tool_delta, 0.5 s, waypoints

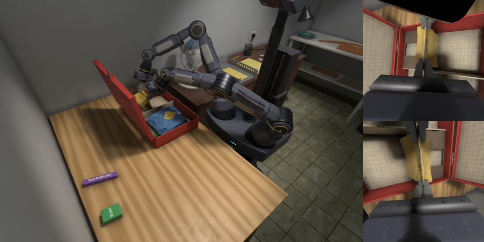R -248 682 1068, -29 91 -29, -73 -40 -55, 3. L -183 679 985, -56 81 16, 73 40 55, 4. Base. Camera 802, 1 66 75, 100 -2 0

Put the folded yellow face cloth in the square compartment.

R499413508524500501497 L496587507479500489501 B500500500
